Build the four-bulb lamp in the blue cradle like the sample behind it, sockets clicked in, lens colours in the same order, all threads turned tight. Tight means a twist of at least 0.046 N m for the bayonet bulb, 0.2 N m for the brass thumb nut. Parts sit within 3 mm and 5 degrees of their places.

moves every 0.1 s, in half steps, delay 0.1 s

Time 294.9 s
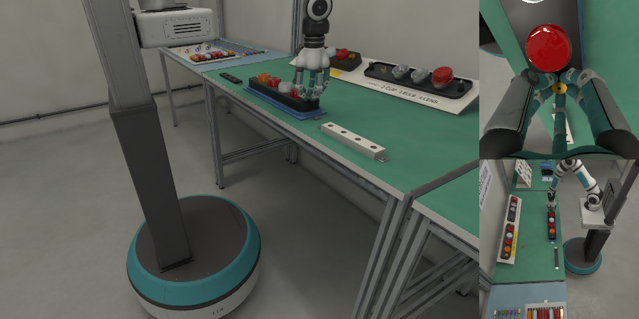C531 R552573465500600500572500431020t500482647i516492646m513513647r492517646l483497647e509418467

R499498498500572500500i492508495m489495495r500489496l512497495
R499498498500566500500i493509496l513495495
R499498498500542500500i494510496m486498495r499488496l514493495
Ri495512496m485499495
hold
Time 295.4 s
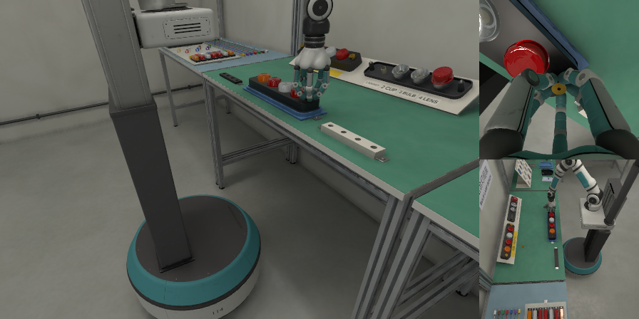C531 R552573465500600500528500404020t500483646i515492646m513512646r492517646l482494647e510418467

hold
R497498500t500506497i495504497m493496496r499491496l510499495
R497496500500498500500t500502499i498500499m498499499r500497499l503500499
R497488500500486500500t500500499i500498500m501500500r500501500l500501500
R497482500500468500500t500499500l499500500
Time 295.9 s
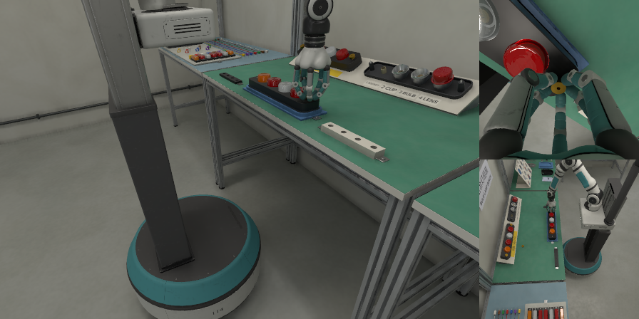C531 R552572465500600500533500406022t500481647i517496647m512514647r491517646l481494648e509417467

R497484500500444500500i500499500m501500500r499501500
R499492498500424500500t500498500i501499500m501502500r498501500l498499500
R499498498500416500500t500497500i503498500m501503500r497501500l497499499
R499502498500420500500m501503500r497500500
R497506500500452500500i503499500l499500499
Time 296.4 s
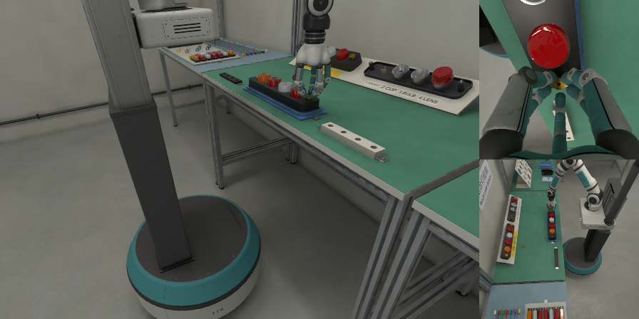C531 R552571465499600500585500447026t500479647i519494646m513516647r489518646l479493647e508416467

R497510500502484499500
R500510500i501500500m500501500
R499508498
hold
hold
